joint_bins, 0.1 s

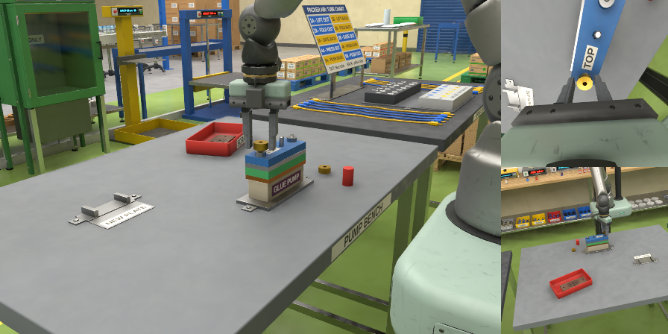R joints 34 30 25 112 -19 42 -107, 500 -115 127, 0 0 -100, -95 -32 0, 37. Torso joints 582. Base. Camera 6 637 383, 54 -78 -32, -83 -56 -1

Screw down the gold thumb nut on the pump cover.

134 130 136 128 121 130 98 1 128 128 128 128
